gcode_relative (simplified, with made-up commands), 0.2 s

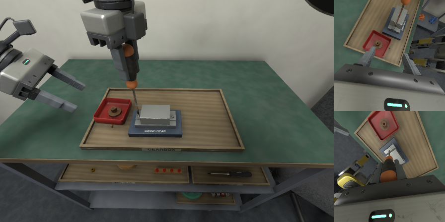R 406 105 204, 0 0 -100, 92 -38 0, 29. L 388 253 139, 14 -64 -75, -98 -21 0, 75. Base. Head 3 46. Camera 120 4 377, 69 4 -72, 6 -100 0

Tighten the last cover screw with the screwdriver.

T1 G91 G1 X0.9 Y-0.1 Z0.3 A-0.1 B0.0 C24.8 S18.8
